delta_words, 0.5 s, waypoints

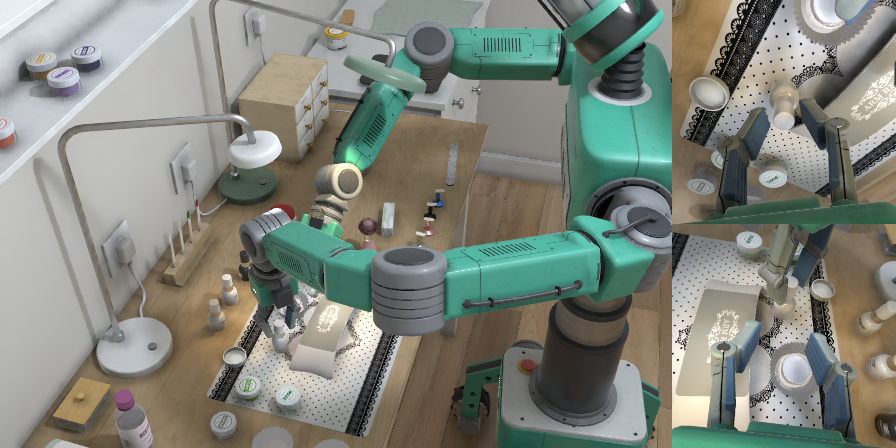R -104 1039 1069, -35 57 -74, -90 0 43, 45. L -142 1058 990, 0 100 0, 88 0 47, 32. Base. Camera 1121, -2 64 77, 100 4 0

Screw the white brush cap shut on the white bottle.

R right 0 tipaway 0 L down 1 away 1 tipaway 0 close 32 B500499500
